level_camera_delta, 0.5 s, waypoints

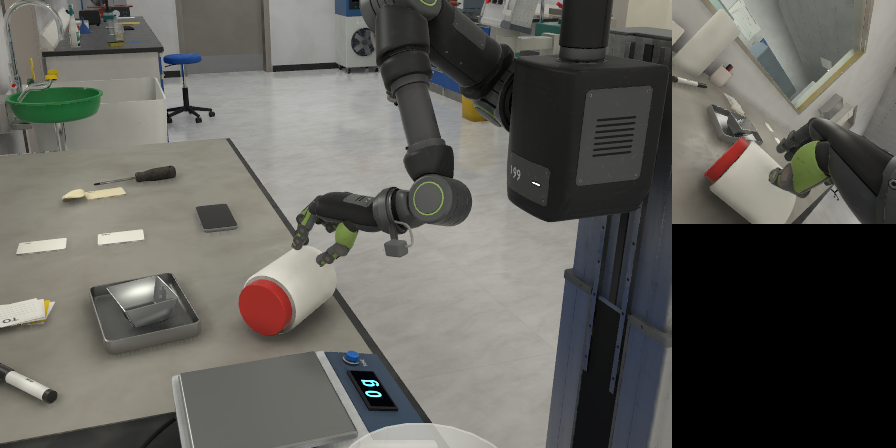R -37 399 953, -45 85 28, -75 -53 40, 24, tips 16 30 113, 26 70 114, 7 71 114, -12 47 63, -26 44 58. Camera 533, 0 35 94, 100 1 0

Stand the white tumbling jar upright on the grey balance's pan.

R500501500500500500538t499473501i500529496m501522500r499503521l500500511
